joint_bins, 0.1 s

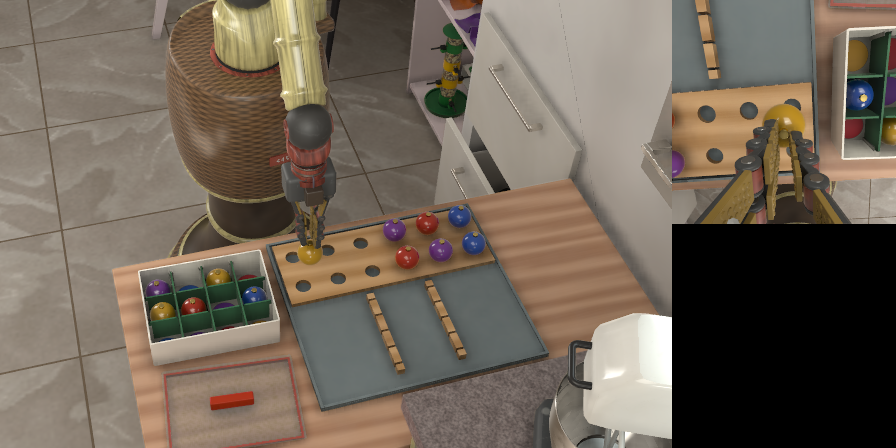R joints 11 21 19 103 1 37 -1, 561 -98 163, 0 1 -100, -19 -98 -1, 10. Torso joints 202. Base. Camera 1717 -641 1557, -61 32 -73, 43 90 3

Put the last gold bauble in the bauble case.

135 134 126 120 128 132 121 14 128 128 128 128
